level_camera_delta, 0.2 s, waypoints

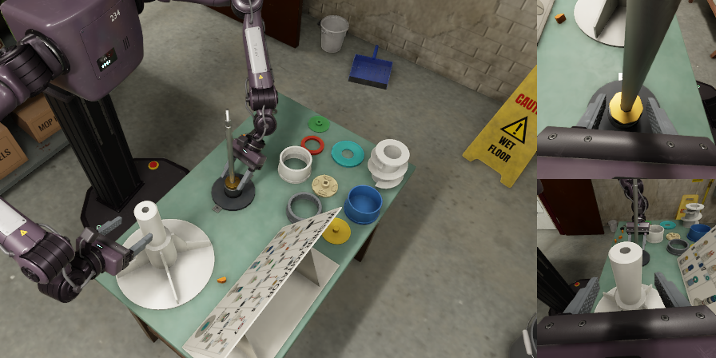R -302 938 512, 43 42 80, 88 0 -48, 81. L -86 1147 807, -47 71 -53, -75 0 66, 59. Base. Camera 1915, 2 82 58, 100 -2 0

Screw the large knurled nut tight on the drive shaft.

R500500501500499500500 L499500500500465500500 B500500500
